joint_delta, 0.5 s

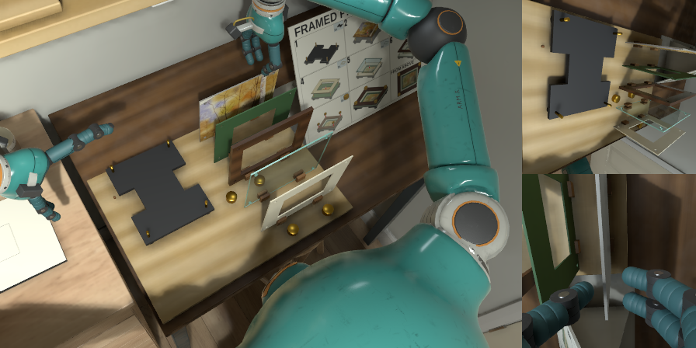R joints 121 61 -79 78 105 -96 44, 582 -204 1005, -1 0 -100, 100 0 -1, 23, tips 0 -21 146, 12 19 147, -12 19 147. L joints 85 89 -46 101 -48 70 -52, 503 210 1027, 7 -70 -71, 7 -71 70, 126, tips 0 99 128, 12 -97 132, -12 -99 131. Torso joints 407. Base. Camera 63 218 1728, 36 -34 -87, -54 -83 10

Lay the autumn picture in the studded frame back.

R469509499537483534516489t500505500i500495500m500495500 L501500500500500500501500t500500500i500498500m500500500 B500500500
